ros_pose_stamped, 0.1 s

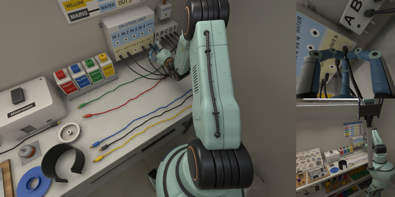R 617 -231 130, 100 0 -7, -7 0 -100, 8, tips 0 -12 133, 10 6 133, -11 7 133. Base. Head -32 58. Camera 28 174 695, 45 -28 -85, -53 -85 0
pose: {position: {x: 0.6171, y: -0.2307, z: 0.1304}, orientation: {x: -0.517, y: 0.517, z: -0.484, w: 0.480}}
gripper: {position: 0.0083}
thumb: {thumb_x: 0.0000, thumb_y: -0.0116, thumb_z: 0.1327}
index: {index_x: 0.0097, index_y: 0.0059, index_z: 0.1331}
middle: {middle_x: -0.0115, middle_y: 0.0069, middle_z: 0.1332}
base: {forward: 0.0000, left: 0.0000, turn_left: 0.000}
head: {pan: -0.557, tilt: 1.011}

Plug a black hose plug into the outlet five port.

pose: {position: {x: 0.6181, y: -0.2308, z: 0.1308}, orientation: {x: -0.516, y: 0.517, z: -0.485, w: 0.480}}
gripper: {position: 0.0000}
thumb: {thumb_x: 0.0000, thumb_y: -0.0066, thumb_z: 0.1327}
index: {index_x: 0.0049, index_y: 0.0030, index_z: 0.1326}
middle: {middle_x: -0.0065, middle_y: 0.0040, middle_z: 0.1327}
base: {forward: 0.0001, left: 0.0000, turn_left: 0.000}
